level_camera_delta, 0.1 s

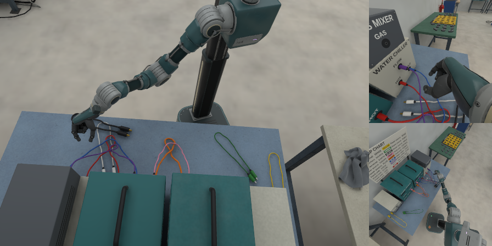R -336 917 420, -2 81 -58, -100 0 3, 18, tips 15 24 124, 15 70 125, 6 43 74, -10 40 66, -21 39 60. Base. Camera 1108, 7 87 49, 100 -8 0

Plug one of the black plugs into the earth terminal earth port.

R504498499500500500501t500500500i500500500m500500500r500500499l500500500 B513534500
